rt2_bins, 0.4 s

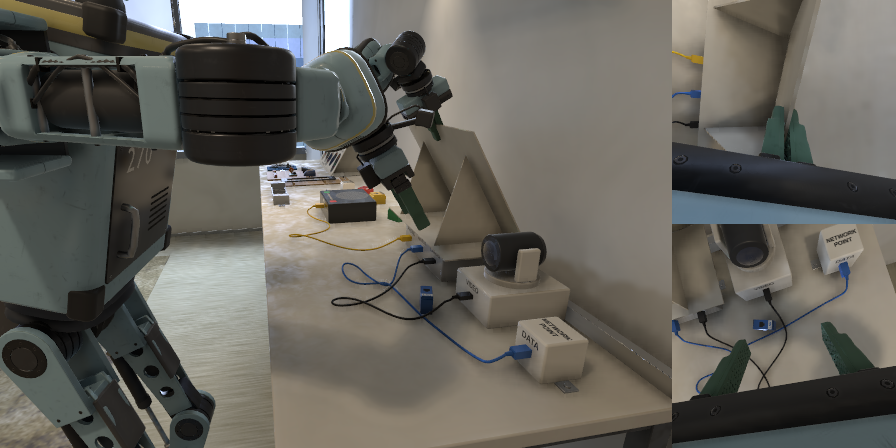R 551 -81 216, 49 4 -87, 8 -100 0, 80. L 672 265 308, 46 28 -84, 85 13 51, 3. Base. Camera 414 -746 417, 1 95 -31, 100 -1 -1

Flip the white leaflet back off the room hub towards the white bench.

0 128 128 128 128 128 128 70 124 128 142 130 128 130 255 128 128 128
